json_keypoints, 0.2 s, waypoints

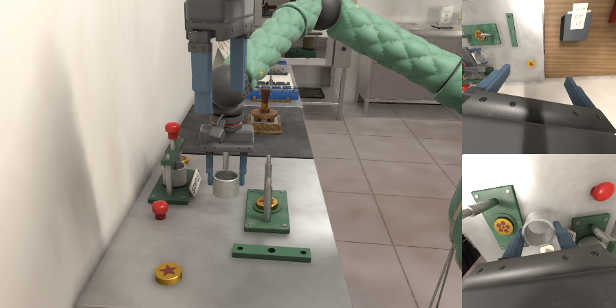R 666 220 81, 1 0 -100, 93 36 1, 58. L 565 499 351, 0 0 -100, 0 100 0, 110. Camera 360 1013 491, 32 -87 -38, -94 -35 1
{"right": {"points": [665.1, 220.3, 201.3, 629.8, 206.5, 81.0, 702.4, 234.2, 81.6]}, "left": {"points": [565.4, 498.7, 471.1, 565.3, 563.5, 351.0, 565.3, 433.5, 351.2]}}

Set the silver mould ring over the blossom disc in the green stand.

{"right": {"points": [620.8, 205.2, 212.1, 588.4, 194.6, 92.2, 653.0, 215.8, 92.1]}, "left": {"points": [565.5, 498.5, 471.0, 565.4, 563.5, 351.0, 565.5, 433.5, 351.0]}}
